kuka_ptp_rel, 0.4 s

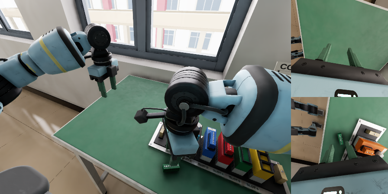R joints 128 7 -86 100 -83 93 -26, 416 47 106, -1 0 -100, 87 49 -1, 37. L joints 124 55 -76 91 91 -105 -55, 550 359 147, 1 0 -100, 100 -1 1, 53. Torso joints 325. Base. Camera 219 37 440, 73 34 -60, 42 -91 0

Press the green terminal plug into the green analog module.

R: PTP_REL {A1 -2.06, A2 0.86, A3 -1.74, A4 0.49, A5 -2.34, A6 -1.55, A7 -0.64}
